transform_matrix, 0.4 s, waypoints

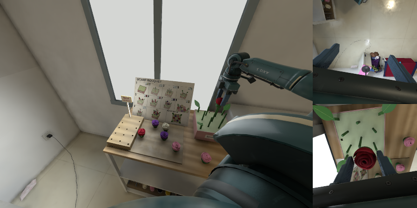R 293 -617 253, 0 0 -100, -76 65 0, 52. L 268 337 359, 0 -1 -100, -48 88 -1, 110. Base. Head -36 37. Camera 100 -51 596, 65 -46 -60, -58 -81 0
right matrix: -0.649 -0.760 0.004 0.293 -0.760 0.649 0.003 -0.617 -0.005 -0.001 -1.000 0.253; gripper: 0.052
left matrix: -0.880 -0.475 -0.003 0.268 -0.475 0.880 -0.008 0.337 0.006 -0.006 -1.000 0.359; gripper: 0.110
base: 0.000 0.000 0.000
head: -0.621 0.647

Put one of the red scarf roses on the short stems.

right matrix: -0.737 -0.676 0.001 0.256 -0.676 0.737 -0.001 -0.670 0.000 -0.001 -1.000 0.227; gripper: 0.042
left matrix: -0.880 -0.475 -0.003 0.268 -0.475 0.880 -0.008 0.337 0.006 -0.005 -1.000 0.359
